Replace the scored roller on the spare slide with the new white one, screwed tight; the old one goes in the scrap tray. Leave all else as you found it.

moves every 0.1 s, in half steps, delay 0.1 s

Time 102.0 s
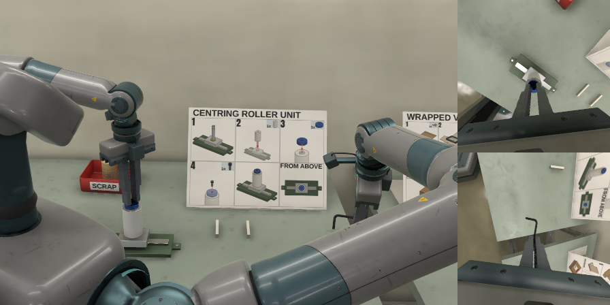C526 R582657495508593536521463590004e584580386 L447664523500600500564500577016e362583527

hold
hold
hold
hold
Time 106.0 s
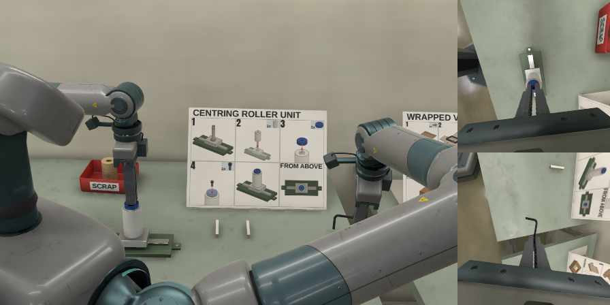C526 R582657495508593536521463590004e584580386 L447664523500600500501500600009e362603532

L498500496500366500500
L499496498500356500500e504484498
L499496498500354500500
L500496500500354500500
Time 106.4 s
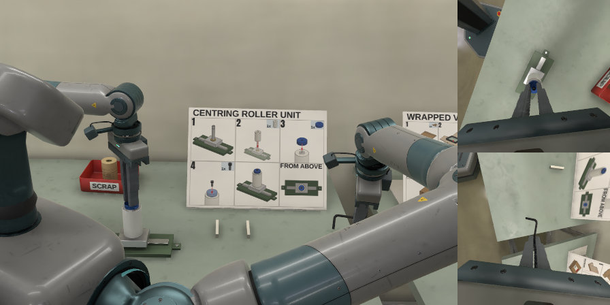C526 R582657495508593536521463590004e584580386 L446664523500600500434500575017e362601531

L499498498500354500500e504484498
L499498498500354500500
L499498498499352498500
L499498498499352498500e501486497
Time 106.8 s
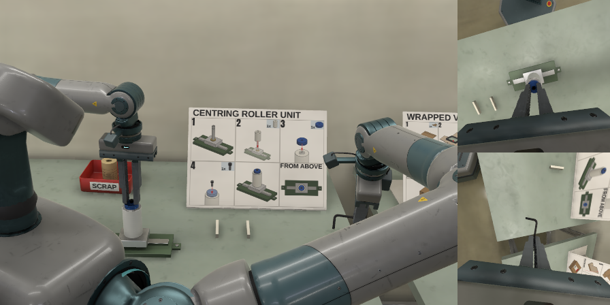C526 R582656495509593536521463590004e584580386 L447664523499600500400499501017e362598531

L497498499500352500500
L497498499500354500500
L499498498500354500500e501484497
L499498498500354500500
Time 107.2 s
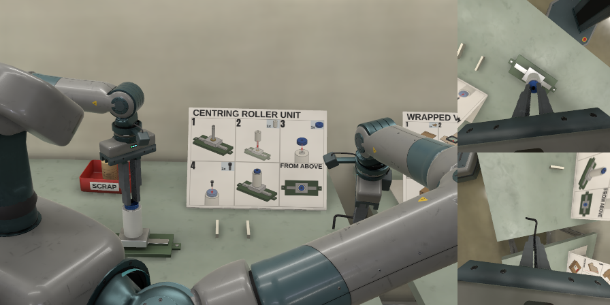C526 R582657495509593536521463590004e584580386 L447664523500600500434500425017e362596530

L497498499500352500500
L499498498500352500500e503482496
L499498498500354500500
L499498498502354499500
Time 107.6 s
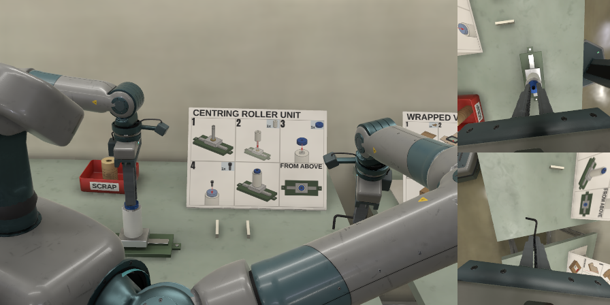C526 R582657495508593536521463590004e584580386 L447664523500600499513499401017e362593530

L496498497500354500500e504480495
L497498499500354500500
L497498499500352500500
L499498498500352500500e506478495
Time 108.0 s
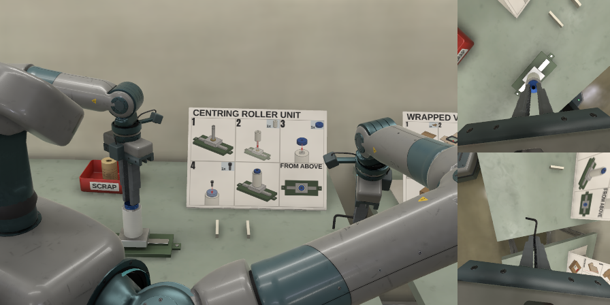C526 R582656495508593537521463590004e584580386 L446664523500600499583500444017e362589529

L499498498500352500500
L499498498500354500500
L499498498500354500500
L499498498501354502500e509476495
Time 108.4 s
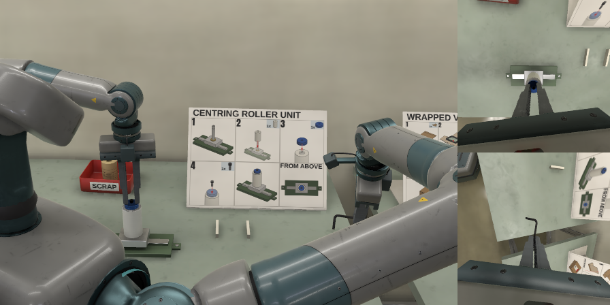C526 R582657495508593536521463590004e584580386 L447664523501600500597500525017e362586528

L497498499501354502500
L499496498500386500500
L499498498500432500500
hold
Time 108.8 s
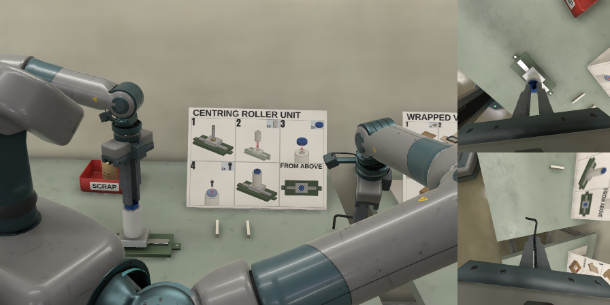C526 R582657495508593536521463590004e584580386 L447664523500600500553500585017e363582527

hold
hold
hold
L497498499500548500484
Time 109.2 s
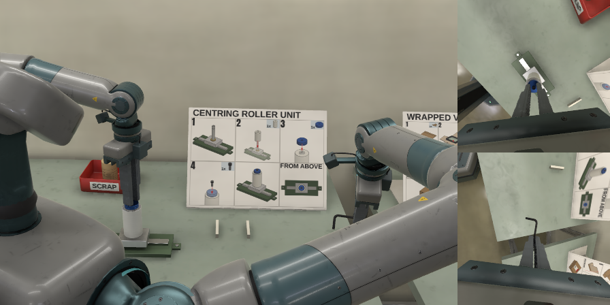C526 R582657495508593536521463590004e584580386 L447664523500600500547500588017e363582527

L497498499500596500500e500516504
L497500499500632500500
L496500497500644500500
L497500499500646500500e500526509
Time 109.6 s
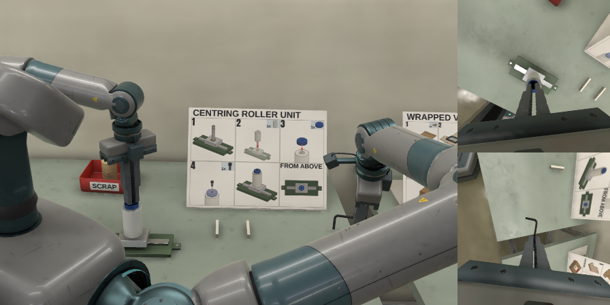C526 R582657495508593536521463590004e584580386 L447664523500600500585500553009e363584527

L497500499500648500500
L499500498500646500500e499520507
L499500498500646500500
L499500498500646500500
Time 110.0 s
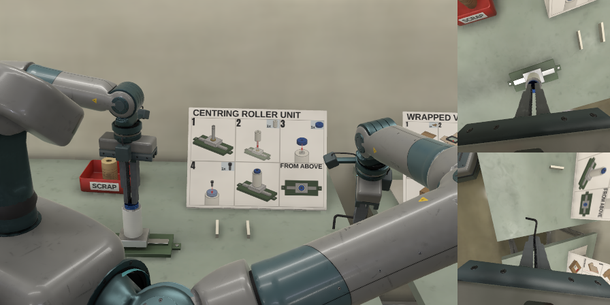C526 R582657495508593537521463590004e584580386 L447664523500600500596500472009e362588528

L499500498500648500500e501522506
L499500498499648498500
L499500498499648498500
L499500498499646498500e500520504
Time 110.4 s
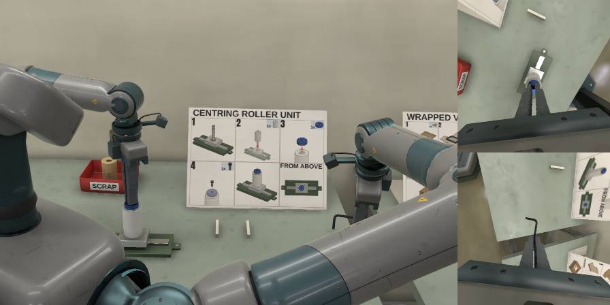C526 R582657495508593536521463590004e584580386 L447664523500600500542500409009e362591529

L499500498500646500500
L498500496500646500500
L498500496500646500500
L498500496500648500500e505518504
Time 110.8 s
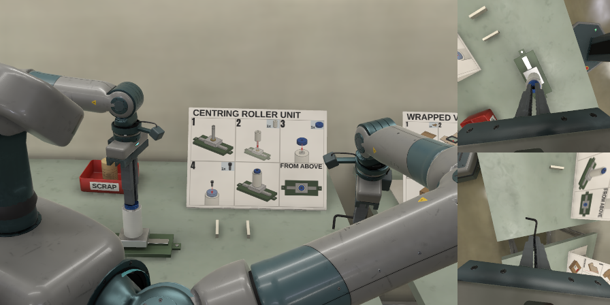C526 R582657495508593536521463590004e584580386 L447664523500600500460500408009e362594530

L498500496500648500500
L498500496500648500500
L498500496498646501500e505518504
L498500496498646501500
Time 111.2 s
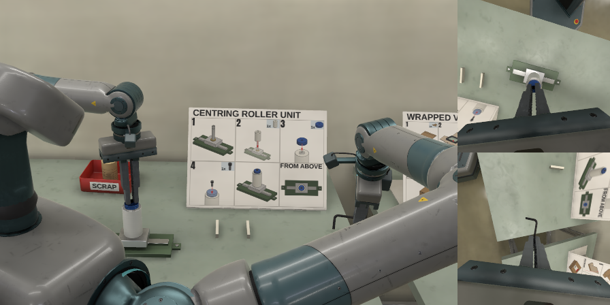C526 R582657495508593536521463590004e584580386 L447664523500600500405501470009e361597531

L498500496498646501500
L498500496500648500500e506516504
L498500496500648500500
L498500496500648500500
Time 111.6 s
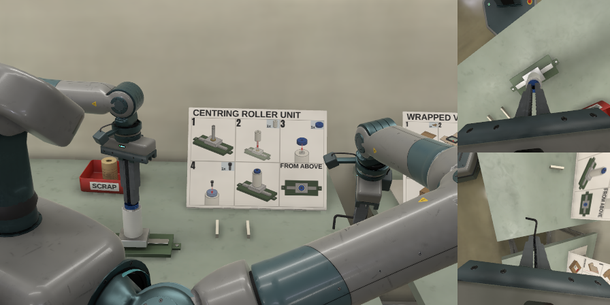C526 R582657495508593536521463590004e584580386 L447664523500600500414500552009e362600531

L498500496500646500500e506514504
L498500496500644500500
L498500496500612500500
L496500497500568500500
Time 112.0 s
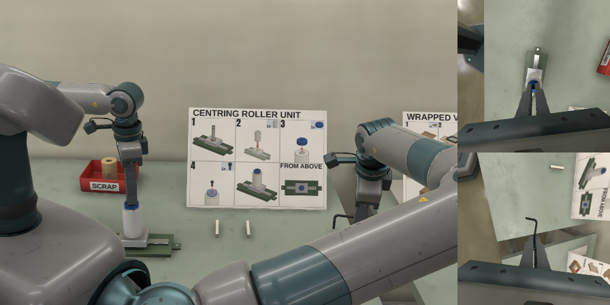C526 R582656495508593537521463590004e584580386 L447664523500600500481500598009e362602531

hold
hold
hold
hold
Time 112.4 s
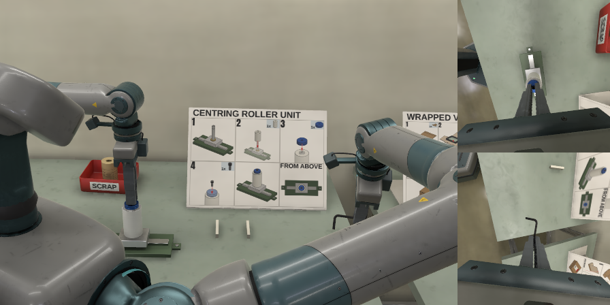C526 R582657495508593536521463590004e584580386 L447664523500600500501500600009e362603532

L496500497500452500510
L496500497500404500507e502492499
L498498496500366500500
L499496498500356500500
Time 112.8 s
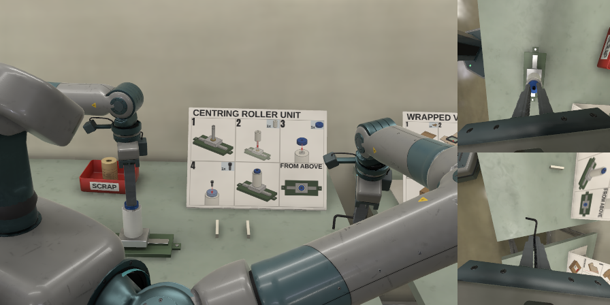C526 R582657495508593536521463590004e584580386 L446665523500600500471500596016e362603532

L499498498500354500500e504484498
L499498498500354500500
L499498498500354500500
L499498498500354500500e504484498
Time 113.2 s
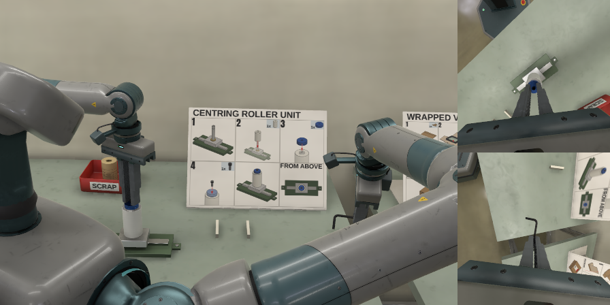C526 R582657495508593536521463590004e584580386 L446664523500600500409500542016e362600531

L499498498500352500500
L499498498500352500500
L499498498500352500500e501484497
L497498499500354500500
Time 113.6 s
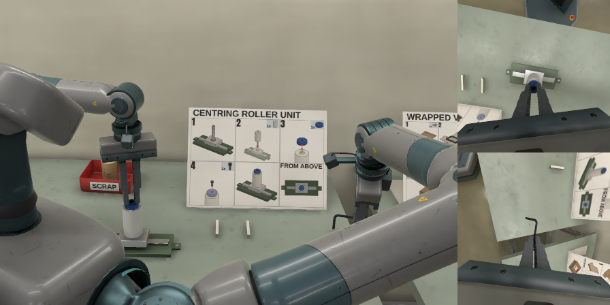C526 R582657495508593536521463590004e584580386 L447664523500600500409500459016e362597531

L497498499500354500500
L497498499500354500500e501484497
L499498498500354500500
L499498498500352500500
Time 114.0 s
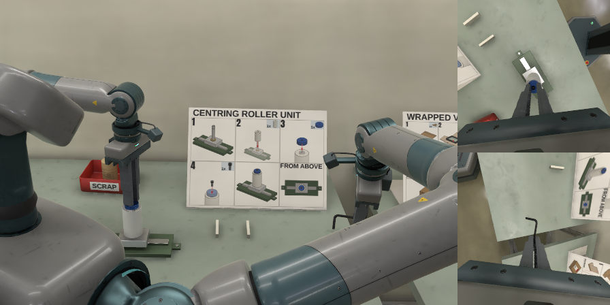C526 R582656495508593536521463590004e584580386 L447664523500600500470500405016e362595530

L499498498502352499500e503482496
L499496498502352499500
L497498499500354500500e502478495
L499498498500354500500
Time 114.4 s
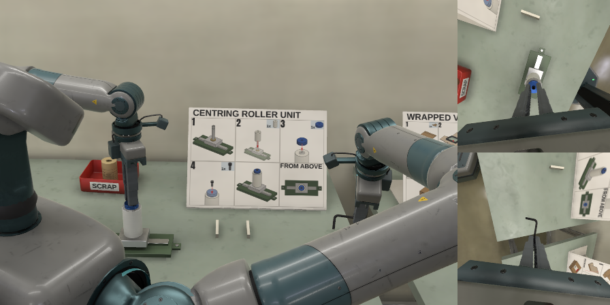C526 R582657495508593536521463590004e584580386 L447664523500600500552500415016e362591529

L497498499500354500500
L499498498500354500500e504480495
L499498498500354500500
L499498498500352500500
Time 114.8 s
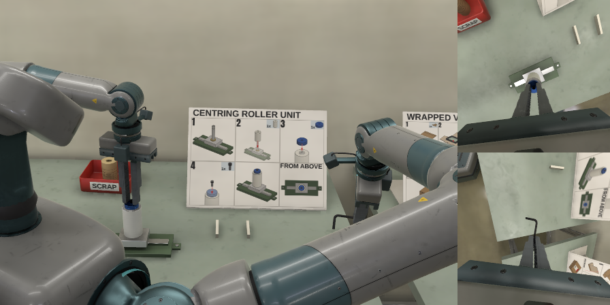C526 R582657495508593536521463590004e584580386 L447664523500600499598500483016e362588529

L497498499500352500500e506480495
L499498498500352500500
L497498499501356502500
L499498498501388502500
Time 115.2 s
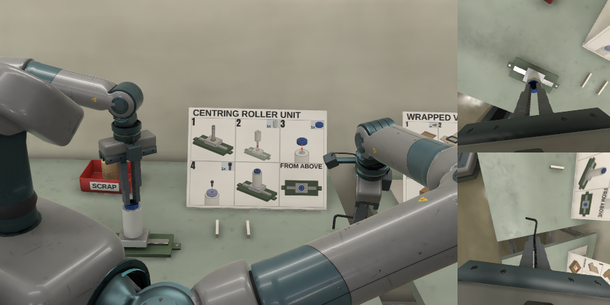C526 R582657495508593536521463590004e584580386 L447664523500600499578500563016e362584527

L499498498500434500500e507486496
hold
hold
L497498499500498500500
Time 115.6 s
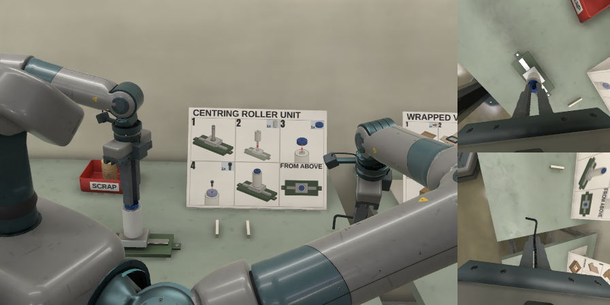C526 R582657495508593536521463590004e584580386 L447664523500600500548500588016e363582527

hold
L499498498
hold
L498498496500514500484
L498498496500558500500
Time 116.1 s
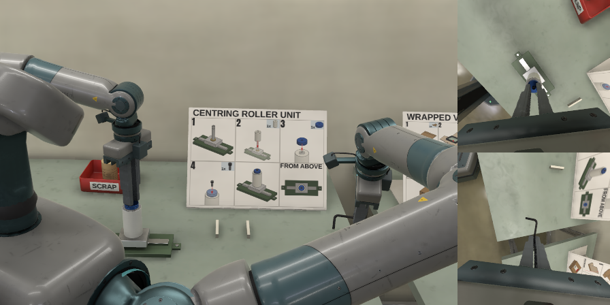C526 R582657495508593536521463590004e584580386 L447664523500600500547500588016e363581527

L496498497500602500500
L496498497500632500500
L496498497500644500500e497524508
L496498497500646500500
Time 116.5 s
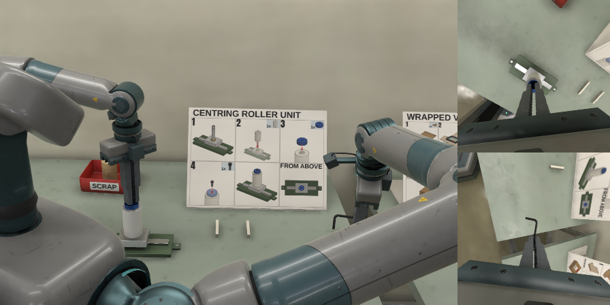C526 R582657495508593536521463590004e584580386 L447664523500600500581500559009e362584527

L498498496500648500500
L498498496500646500500e499522507
L498498496499648498500
L498498496499646498500
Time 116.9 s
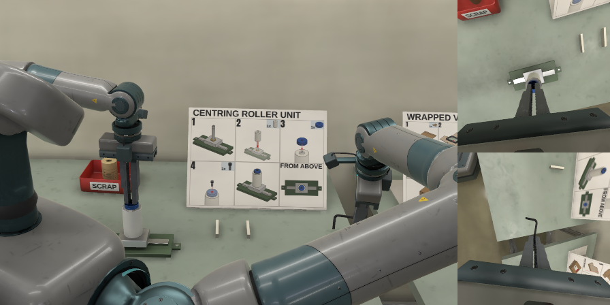C526 R582657495508593536521463590004e584580386 L447664523500600500598500478009e362588529

L498498496499646498500e503522505
L498498496500646500500
L498498496500648500500
L498498496500648500500e503520505
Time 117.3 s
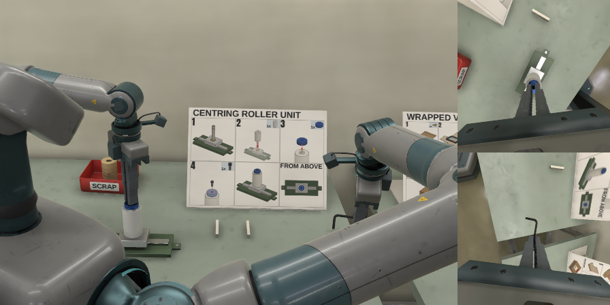C526 R582657495508593536521463590004e584580386 L447664523500600500548500412009e362591529

L498500496498648501500
L498500496498646501500
L498500496498646501500e503520505
L498500496498646501500
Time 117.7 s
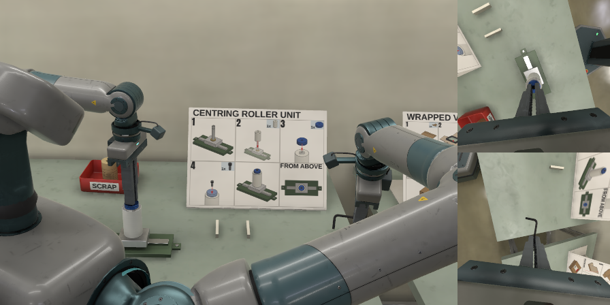C526 R582657495508593536521463590004e584580386 L447664523500600500465500406009e362594530

L498500496498648501500
L498500496500648500500e506516504
L498500496500648500500
L497500495500646500500
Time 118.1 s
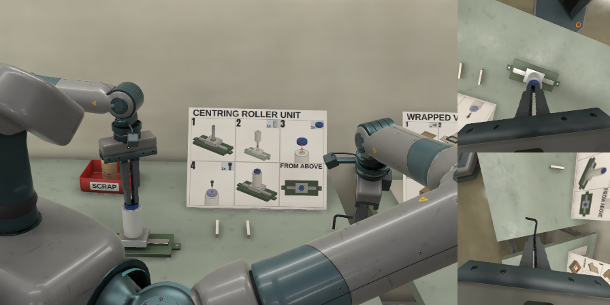C526 R582657495508593536521463590004e584580386 L447664523500600500407500464009e362597531

L497500495498646501500
L497500495498646501500e506516504
L497500495498648501500
L497500495500648500500
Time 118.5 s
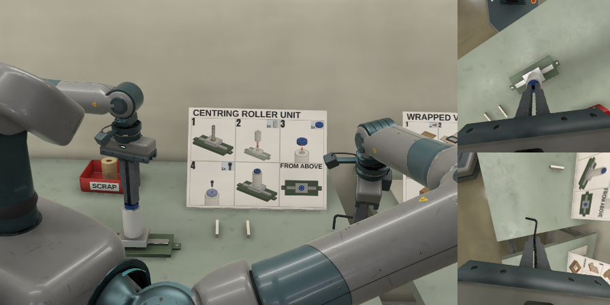C526 R582657495508593536521463590004e584580386 L447664523500600500411500546009e362600531

L497500495500648500500e506516504
L497500495500642500500
L497500495501604502500
L496500497501558502500
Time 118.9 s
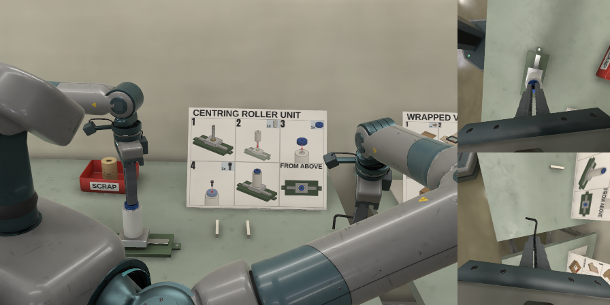C526 R582656495508593536521463590004e584580386 L447664523501600500476500597009e362602531

hold
hold
hold
hold
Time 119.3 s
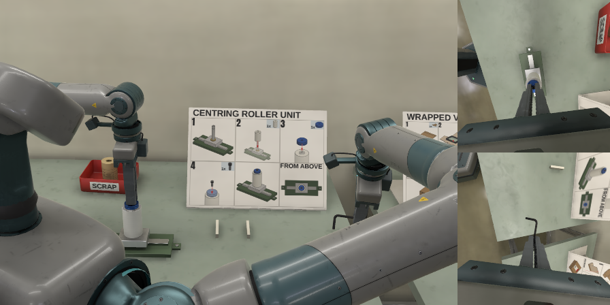C526 R582657495508593536521463590004e584580386 L447664523500600500501500600009e362603532

L496500497498452501510
L496498497498404501508e502490499
L498498496498366501500
L499498498500356500500
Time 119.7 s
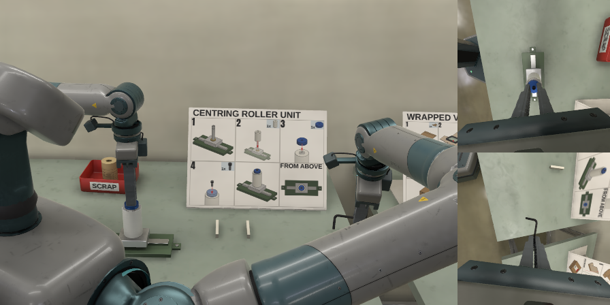C526 R582657495508593536521463590004e584580386 L447664523500600500481500598017e362603532

L499498498500354500500e504486498
L499498498500354500500
L499498498500352500500
L499498498500352500500e499486498
